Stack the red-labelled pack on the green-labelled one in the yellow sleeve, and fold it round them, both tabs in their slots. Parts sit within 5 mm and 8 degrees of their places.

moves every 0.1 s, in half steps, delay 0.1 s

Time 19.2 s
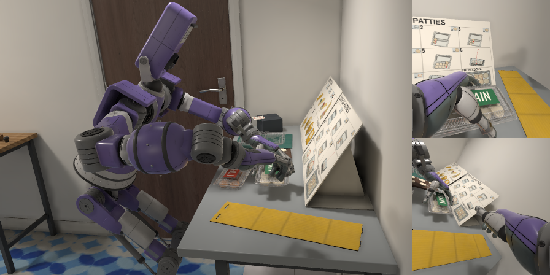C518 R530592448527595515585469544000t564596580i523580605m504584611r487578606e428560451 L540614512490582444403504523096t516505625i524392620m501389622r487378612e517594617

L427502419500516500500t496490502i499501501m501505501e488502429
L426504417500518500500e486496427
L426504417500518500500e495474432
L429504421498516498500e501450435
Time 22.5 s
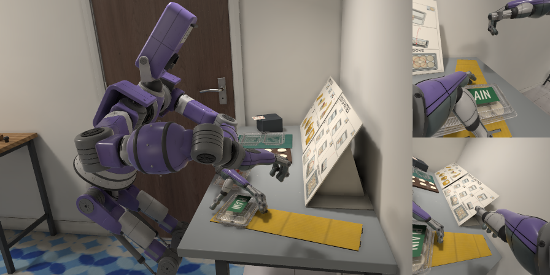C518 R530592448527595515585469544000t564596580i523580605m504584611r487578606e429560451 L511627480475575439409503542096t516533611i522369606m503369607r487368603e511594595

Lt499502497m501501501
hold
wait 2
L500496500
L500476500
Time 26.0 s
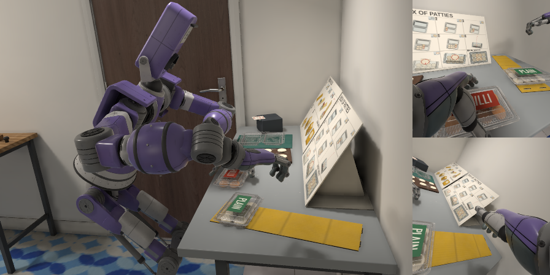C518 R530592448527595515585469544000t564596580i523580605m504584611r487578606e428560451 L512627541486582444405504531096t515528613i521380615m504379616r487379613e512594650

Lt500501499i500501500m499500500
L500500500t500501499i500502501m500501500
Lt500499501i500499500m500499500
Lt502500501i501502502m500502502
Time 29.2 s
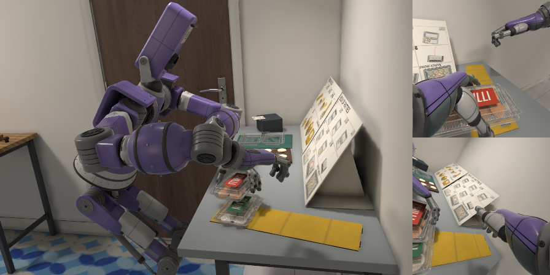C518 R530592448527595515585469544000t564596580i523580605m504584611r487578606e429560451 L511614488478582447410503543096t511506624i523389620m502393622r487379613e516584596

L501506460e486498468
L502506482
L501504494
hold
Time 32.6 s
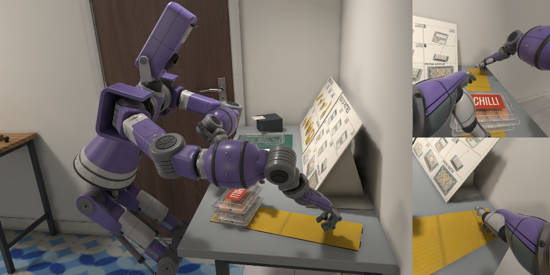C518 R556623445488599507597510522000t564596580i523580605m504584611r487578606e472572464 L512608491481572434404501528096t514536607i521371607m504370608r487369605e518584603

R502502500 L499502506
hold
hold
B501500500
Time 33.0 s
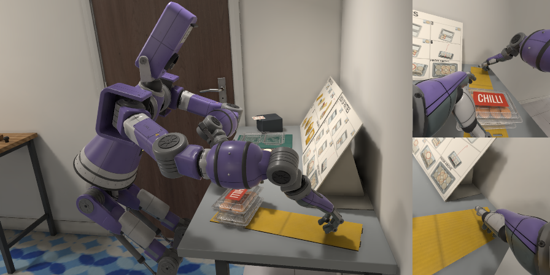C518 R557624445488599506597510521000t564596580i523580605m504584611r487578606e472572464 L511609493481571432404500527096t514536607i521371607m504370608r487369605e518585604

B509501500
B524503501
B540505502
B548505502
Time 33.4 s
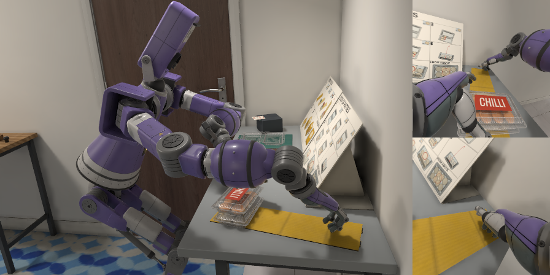C518 R565624445488599506597510521000t564596580i523580605m504584611r487578606e481572464 L519608493481571432404500527096t514536607i521371607m504370608r487369605e527585604

L506502499 B548505502
B537504501
B521503501
hold
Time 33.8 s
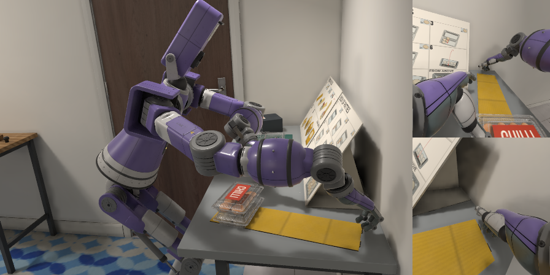C518 R583625445488599506597511522000t564596580i523580605m504584611r487578606e498572463 L538609492481571432404499527096t514536607i521371607m504370608r487369605e543585603

hold
hold
hold
hold
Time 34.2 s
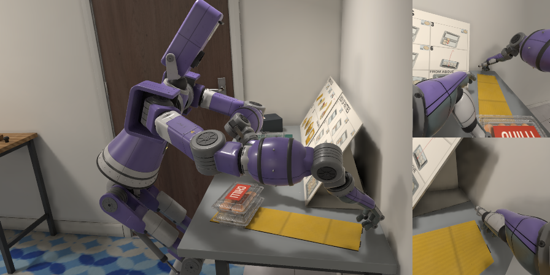C518 R582624445488599506597510522000t564596580i523580605m504584611r487578606e497572463 L536609492481571432404500527096t514536607i521371607m504370608r487369605e542585603

hold
hold
R503510496 L500504498
R509520493 L500510498
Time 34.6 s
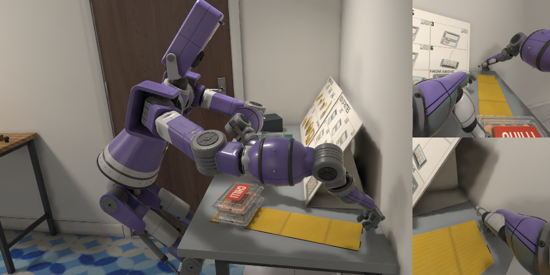C518 R582625445488599506597510522000t564596580i523580605m504584611r487578606e498573464 L536609492481571432404500527096t514536607i521371607m504370608r487369605e542585603

R509522495 L500512498
R506520497 L500512498
R500520498 L500514498
R496518503 L500518500
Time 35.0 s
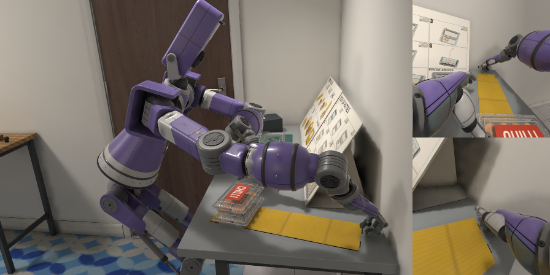C518 R583629444488599506597510522000t564596580i523580605m504584611r487578606e501574466 L536612492481571432404500527096t514536607i521371607m504370608r487369605e541587603

R494516503 L500518500
R494510503 L502518502
R496504503 L502518500t499500500
R494502503 L502518500
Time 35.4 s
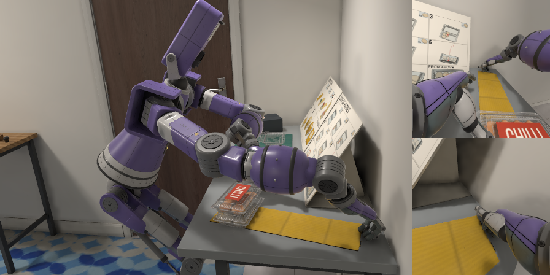C518 R582631444488599506597510522000t564596580i523580605m504584610r487578606e499575465 L536614492480571432404499527096t519537606i521371607m504370608r487369605e541588604

R490502503m500500501 Lt495499501
R488502504 Lt493499501
Rm501500501 Lt492498502
Lt490498502
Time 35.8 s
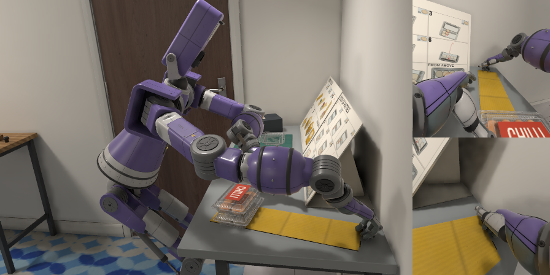C518 R581631445489599506597510521000t564596580i523580605m504586611r487578606e496576463 L536615492479571432404498527096t520538605i521371607m504370608r487369605e541589604

Rm501497500 Lt489498502
Rm501497500
R498504502502498502500 Lt488497502
R496504503504498499500m501496500 L502512498t487497501
R494504503508500497500 Lt486497501
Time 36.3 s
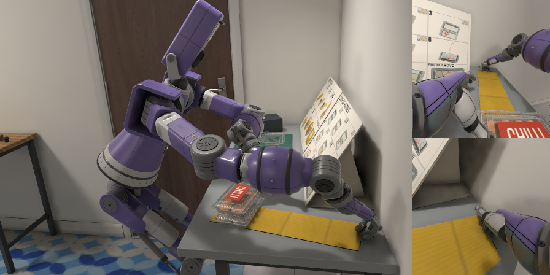C518 R581631445489599507597509522000t564596580i523580605m504586611r487578606e496576463 L536615492479570432404497527096t519537605i521371607m504370608r487369605e541588604

R494504501517502494500
R494502501527502488500m502495500 Lt486496502
R494498501530504486500m502494500 Lt486496502
R494496501532508484500m502493499 Lt485496502
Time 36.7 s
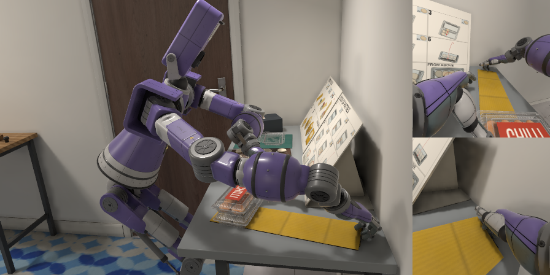C518 R580631445497597523598498519000t564596580i523580605m504588612r487578606e495578463 L536615492478570432404497527096t518537605i521371607m504370608r487369605e541588604

R496494503532514486500m502492498
R497494504531518488500m502492498 L504514499t485495503
R497490506527524492500m501491498
R497486510526528497500 Lt484495503
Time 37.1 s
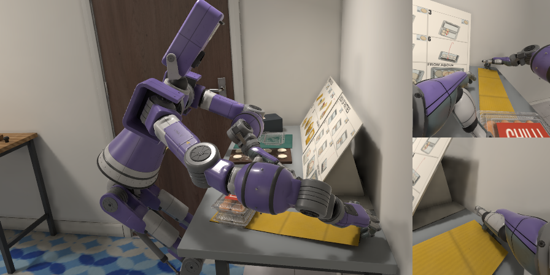C518 R581628447510590542599487504000t564596580i523580605m505586612r487578606e490582461 L536615492478570432404496527096t517537605i521371607m504370608r487369605e541588604

R497480510522530501500
R499476510519530506500m501492498e453488478
R498470512511530509500m501492498
R496464515507530509500 Lt485494503
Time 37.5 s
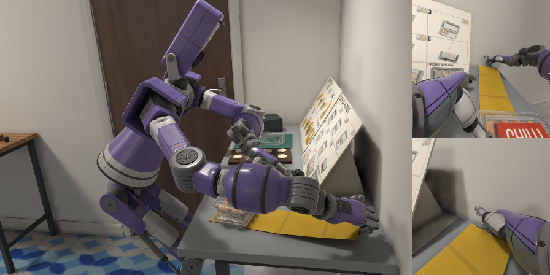C518 R581623449518585549598490480000t564596580i523580605m505584611r487579606e481580457 L536615492478570433404496527096t517537605i521371607m504370608r487369605e541588604

R492454517503528506500
R488446518500526502500r500498499
R478440519499520496500m500494499
R471438522497512490500r500497499
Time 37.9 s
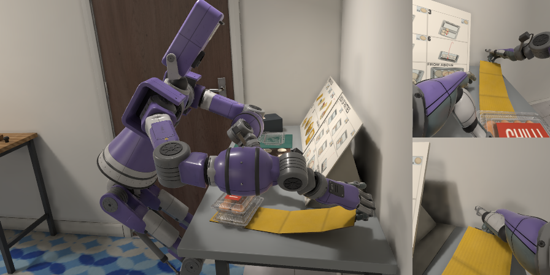C518 R579611451527585546592491463000t564596580i523580605m506582610r487580606e471572452 L536614492478570433404496527096t517537605i521371607m504370608r487369605e541588604

R465444523492504487500m499496499 Lt485494504
R463452523488502485500m499497500r500496499
R466462521488502489500
R470472518489500495500m500499501
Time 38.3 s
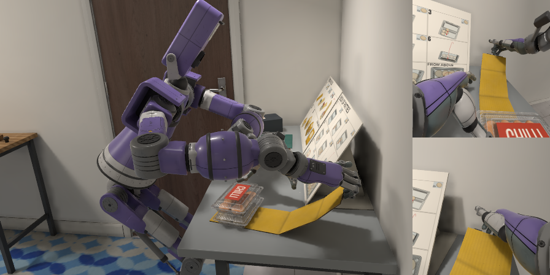C518 R572600455536585538590479461000t564596580i523580605m505581610r487579606e458565450 L536614492478570433404496527096t517537606i521371607m504370608r487369605e541588604

R482484513488500502500 Lt485494504
R491492509487502506500m500501501
R499500504485502512500
R504506499484500516500m499502501r500497500
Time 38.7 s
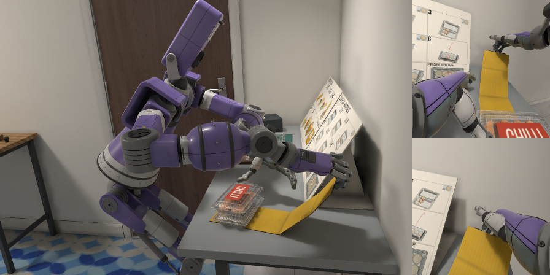C518 R570598457533590529590478463000t564596580i523580605m505582611r487577605e456563450 L536614492478570433404496527096t517537606i521371607m504370608r487369605e541588604

R519518489483494520500r500498500
R534532479481490527500
R547544474480486531500m500501500r500499499
R553552473478486531500e600528523
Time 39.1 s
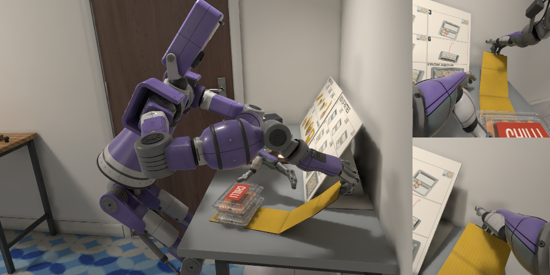C518 R575604453515597519595491471000t564596580i523580604m504583611r487577606e470569452 L536614492478570433404496527096t517537606i521371607m504370608r487369605e541588604

R553558473478486531500e601518531
R551564473478486531500r500501500 Lt485493504
R542572480478486531500r500502500
R526570486480486529500
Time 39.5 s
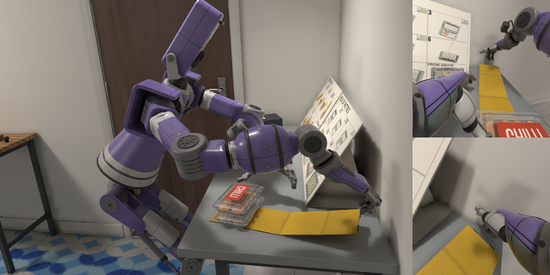C518 R583617448492600505598509481000t564596580i523580605m504584611r486577605e490573459 L536614492478570433404496527096t517537606i521371607m504370608r487369605e541588604

R513546492486490518500
R505518495
R501502496498500500500
hold
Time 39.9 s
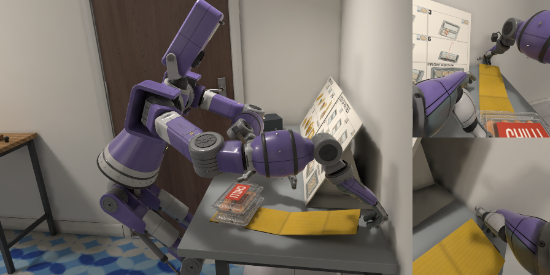C518 R585623447484599499598516484000t564596580i523580605m504584611r486578605e496574462 L536614492478570433404496527096t517537606i521371607m504370608r487369605e541588604

hold
R502502500
hold
hold
R502504498
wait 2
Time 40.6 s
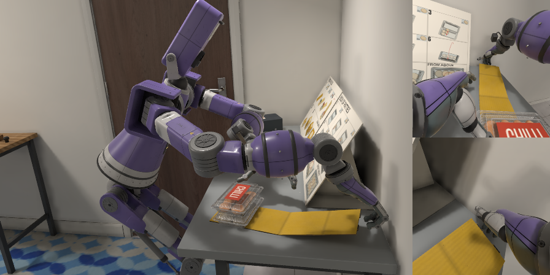C518 R585623447484599499598516484000t564596580i523580605m504584611r486578605e496574463 L536614492478570433404496527096t517537606i521371607m504370608r487369605e541588604

hold
R494512503 L502516500
R487522506500502500500 L500516498
R475518509 L500514498
R470502514
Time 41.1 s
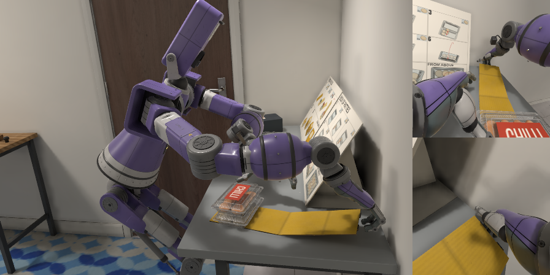C518 R582626448484599498597516483000t564596580i523580605m504584611r486578605e492575461 L536614492478570433404496527096t516537606i521371607m504370608r487369605e541588604

R475482511504500499500
R485464506508500497500
R487450506509502493500 L502512500
R481444509507502491500
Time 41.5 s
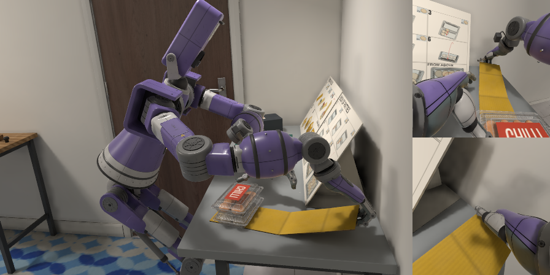C518 R578619450487599502598513483000t564596580i523580605m504584611r486578605e486573457 L536614492478571433404496527096t516537606i521371607m504370608r487369605e541588604

R473440512507500491500
R470438514507500491500 L500510498
R466440517507500491500 L500510498499500492500
R464442517505500491500e451472482 Le500500500
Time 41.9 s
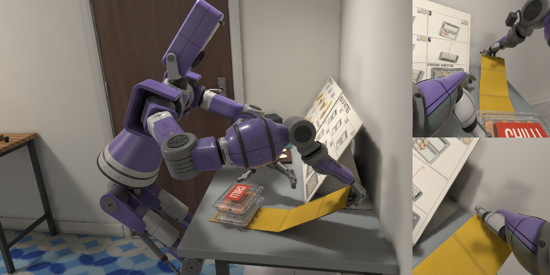C518 R572606453494600506598507483000t564596580i523581605m504584611r486578605e477569453 L536614491478571433404497527096t515536606i521371607m504370608r487369605e541588603

R458442518505500491500 L502510500
R454440520505498489500i500500499 L502508500
R449438523505494489500 Lt488493504
R441438524505490489500i500499499 L502508500
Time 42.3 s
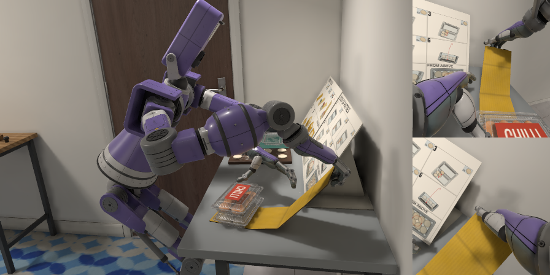C518 R563594458502600509599500485000t564596580i523581605m504584611r486578605e465563450 L536614491479571432404497527096t514536606i521371607m504370608r487369605e541587603

R437440527505488491500
R433446529507486491500 L502508500
R431452529507484493500 Lt490493504
R427458528507484493500 L502508502
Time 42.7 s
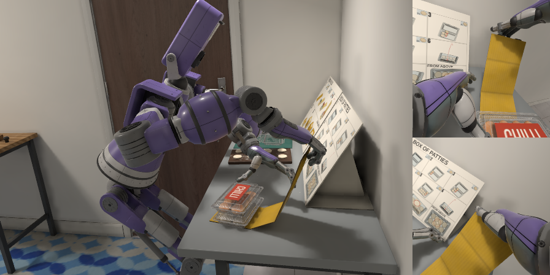C518 R549582464507599512600493495000t564596580i523581604m504584611r486578605e450556450 L536613491479571432404497527096t513536606i521371607m504370608r487369605e541587603

R425464530509482495500 L502508502
R420470533509480493500i500499500e412470520 Lt491494504
R416478533509480493500e411472528 L502508500
R412486534509480493500e406480535
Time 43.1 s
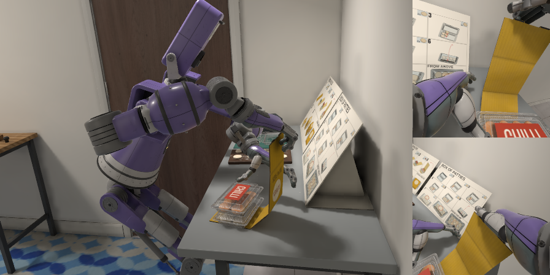C518 R532576471511598519599488507000t564596580i523581604m504584611r486578605e431549454 L536613491479571432404498527096t513536606i521371607m504370608r487369605e541587603

R408496537509478493500 Lt492494504
R404504539509478491500i501499501
R402516539509478493500
R404526537511476494500 Lt493495503
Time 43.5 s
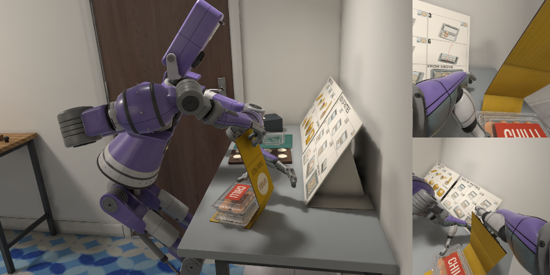C518 R513576479513596525596481521000t564596580i524580605m504584611r486578605e411548464 L536613491479571432404498527096t513536607i521371607m504370608r487369605e541587603

R423528528512474496500i500499500 L502508500
R440528522509472495500
R444536520507472495500i499499499 Lt494495503
R438546522505470495500
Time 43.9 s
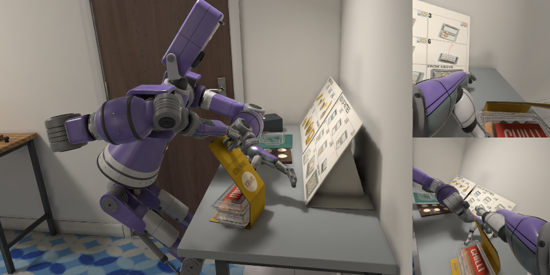C518 R498582485512593534589475537000t564596580i524580605m504584611r486578605e401554472 L536613491479571432404498527096t514536606i521371607m504370608r487369605e541587603

R439552524503470494500
R444558522503470494500e473538528 L502506500
R456562516501472492500
R465560513497472490500i500501500 L502506500t494495504
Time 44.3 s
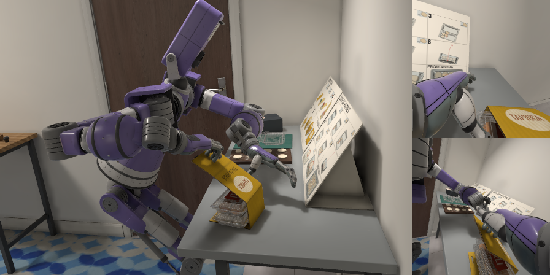C518 R487594490510592538578469554000t564596580i523579605m504584611r486578605e395562478 L536613491480571432404498527096t514536606i521371607m504370608r487369605e541587603

R475554509496474488500
R483548508496476488500 L502504500t495495504
R490536503495478491500m501500500 L500500500t495495503
R494522501495480491500 L500496498
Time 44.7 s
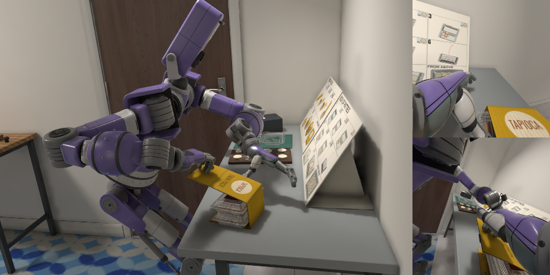C518 R483604492511592537564465568000t564596580i523580605m505584611r486578605e395566479 L536613491480571432404498527096t514536607i521371607m504370608r487369605e541587603

R500510500495484491500 L502490502t496496503
R502504498495488493500m500500499 L511486505
R504500497495490495500 L531482508498502498500t499498502
R504500497497492494500 L551478501498504498500t502502499
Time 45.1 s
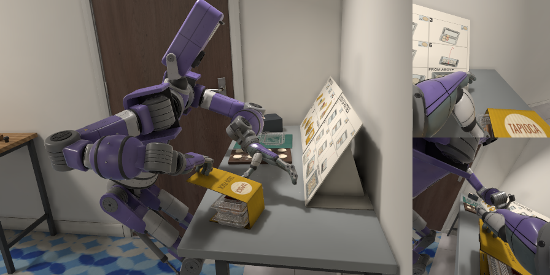C518 R483605491513593535555464575000t564596580i523580604m505584610r486578605e397567477 L539610492480571432404500528096t510532609i521371607m504370608r487369605e542586605

R504500499497492494500 L549476477500506500500t504504497e511466492
R502500500497494494500m500500501 L534474451500508500500t504504497e507448465
R502500498495494495500 L502484425500512500500t503502498e496448438
R502500498495494495500 L476498414500512498500e480470424
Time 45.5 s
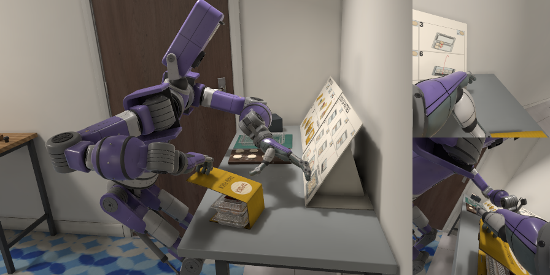C518 R483605491515593533550464579000t564596580i523580604m505584611r486578605e398568476 L545606483476571433406500534096t514536607i521371607m504370608r487369605e543577599

R502500500496494497500 L470514427500510500500e475494433
R502502500497496496500 L477524449500508500500
R500514502497496496500m499500500 L491530475
R498528502496498499500 L499530490
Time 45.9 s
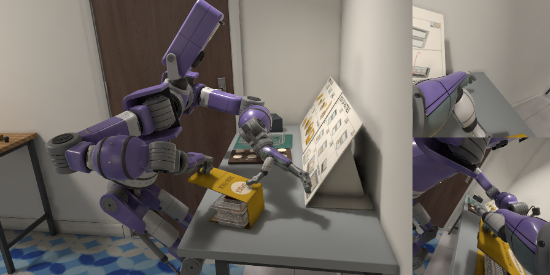C518 R484606491517593532546464581000t564596580i523580604m505584611r486578605e398569476 L541610472472571435408500539096t515536606i521371607m504370608r487369605e539577588

R496540503496498499500 L504530497e490528499
R498542502496498499500e499514504 L504526499
R500538500497498496500e499514504 L504520499t497499501
R500530500497498496500m501500500 L504514497
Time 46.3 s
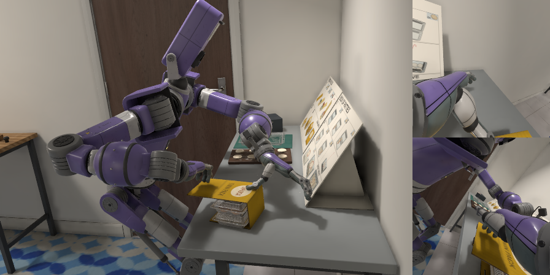C518 R483614492518594529544466583000t564596580i523580604m504584611r486578605e398571476 L541613472471570435408498539096t520538605i521371607m504370608r487369605e538580588

R500522500497498496500 Lt493498502
R500516500497498496500 L502512498t492498502
R500510500497498496500 Lt491498502
L502512498
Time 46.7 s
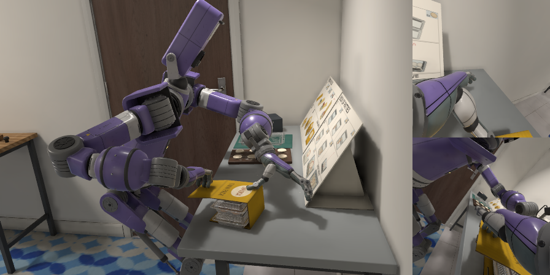C518 R483617492520594528542466584000t564596580i523580604m505584611r486578605e398572477 L541613472470570436408497540096t520538605i521371607m504370608r487369605e538580588

Lt490497502
Rm500500501 Lt489497502
Lt488497502
R500512500496498497500 L505512495t487496502
R500522502493496491500 L507512495t487496502
R503526504490494489500 L511512494t486496503
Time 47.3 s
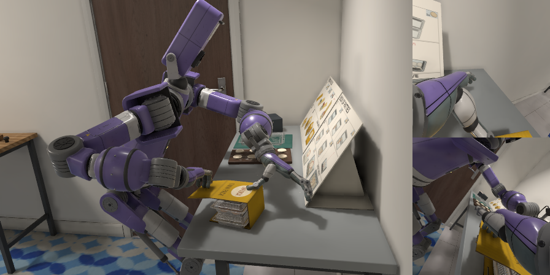C518 R483619492522594526540467585000t564596580i523580604m505584611r486578605e397572478 L541613472470570436408497539096t518538605i521371607m504370608r487369605e538580588

R508526501491494491500r500500501 L515512494
R516530498489492491500 L517512492t486495503
R522532495489492491500 L517514492
R521530493491492493500 L517514492t485495503
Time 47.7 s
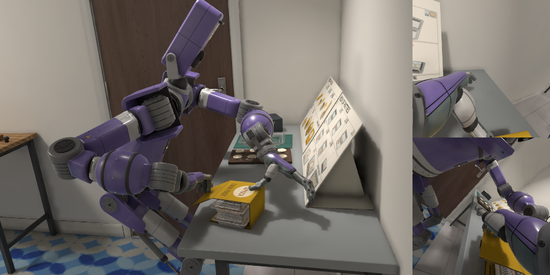C518 R485624492528594521534470589000t564596580i523580604m505584612r486578605e398574477 L543613471470570436408496539096t517537606i521371607m504370608r487369605e537579587

R521530493493494493500r501501502e518514485 L515516494
R521530493495496495500e518514485 L513516494t485495503
R519528493497496496500e520514485 L510516497
R517522492 L506516497t484495502
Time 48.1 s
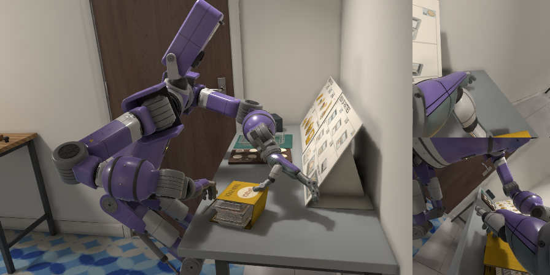C518 R489630491532593519528472592000t564596580i523580604m505584612r488579606e402577474 L546613469470570436408496539096t517537606i521371607m504370608r487369605e537579586

R513520490r499500501
R513514492
R515508492r499499501
R511504494r499499500 L496514503
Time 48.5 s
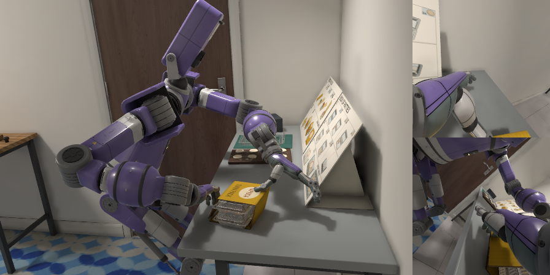C518 R492633489532593519527472592000t564596580i523580605m505584612r487579606e405578472 L546613469470570436408496539096t516537606i521371607m504370608r487369605e537579585

L493514505
Rr499499500 L487512508
L483514508
R505502495r499499500 L483514506
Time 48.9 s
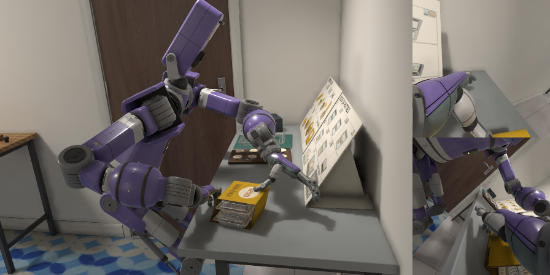C518 R493633489532593519527472592000t564596580i523580604m505584612r487579606e405578471 L545613470470570436408496539096t516534608i521371607m504370608r487369605e537579587

R505502495 L487516506t485498500
L489518506t485498500
L491518505
hold
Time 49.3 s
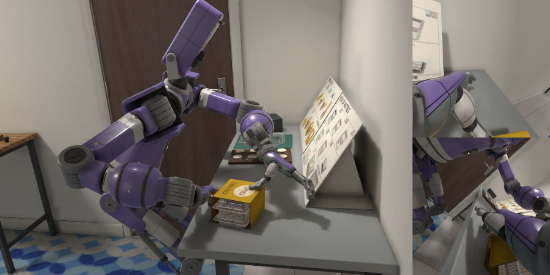C518 R493633489532593519527472592000t564596580i523580604m505584612r487579606e405578471 L542613471470570436408496539096t516537606i521371607m504370608r487369605e537580587

Rr499498500
hold
hold
R505500495
R509502495 L500516500
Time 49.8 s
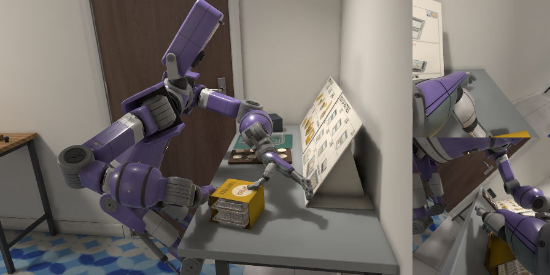C518 R493633489532593519527472592000t564596580i523580604m505584612r487579606e406578471 L542613472470570436408496539096t516537606i521371607m504370608r487369605e537580588

R511502492r498498500
R509502493
R509502495 L502518500
R509502495
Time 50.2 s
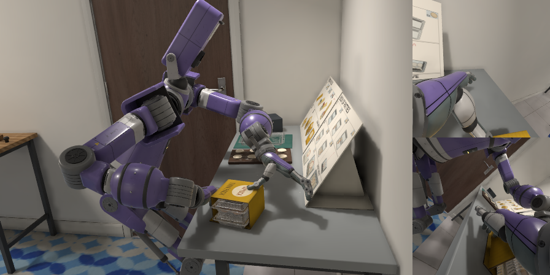C518 R494634488532593519527472592000t564596580i523580605m505584612r486578606e407578470 L542613472470570436408496539096t516537606i521371607m504370608r487369605e537580588

Rr499499500
hold
L502516500
hold
R505502495
R498502498
R490502503r499499501 L502512500
